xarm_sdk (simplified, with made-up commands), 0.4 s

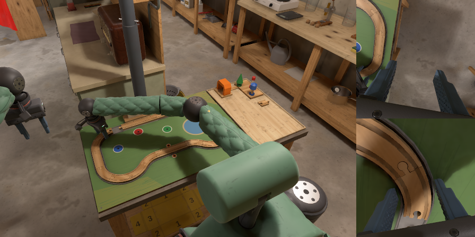R 864 280 32, 8 -10 -99, 87 49 2, 54. L 621 480 364, 0 0 -100, -1 100 0, 54. Base. Camera -121 265 965, 67 -29 -68, -41 -91 -2
right.set_servo_cartesian([864.4, 279.6, 32.3, 179.0, 7.4, 119.4])
right.set_gripper_position(419)
left.set_servo_cartesian([620.8, 479.6, 363.9, -179.8, -0.1, -179.4])
left.set_gripper_position(421)
base.move(0.0, 0.0, 0.0)

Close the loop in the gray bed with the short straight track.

right.set_servo_cartesian([864.0, 276.9, 53.0, 178.9, 7.4, 119.4])
left.set_servo_cartesian([620.7, 479.4, 364.1, -179.8, -0.2, -179.4])
